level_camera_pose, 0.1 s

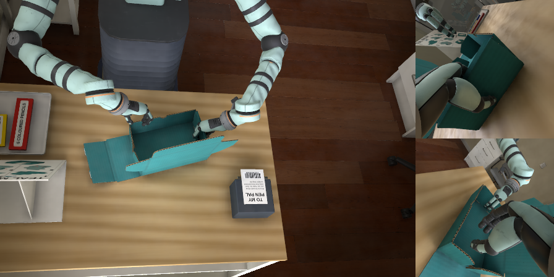R -2 1102 555, 6 99 -11, 98 -4 18, 24, tips 13 21 105, 18 58 106, 3 57 105. L 214 1195 562, -12 98 -17, 98 15 16, 5, tips 14 -31 104, 18 -49 105, 3 -47 105. Base. Camera 1221, 18 89 42, 98 -19 0
R499775389506599489598496518024t500500500i500500500m500500500 L553799391488598483598515516005t500500500i500500500m500500500 B500500500

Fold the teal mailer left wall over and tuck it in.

R496780388504599490598498518024i500499499m500499499 L553799391488598483598515516000t499493498i499505498m500505498
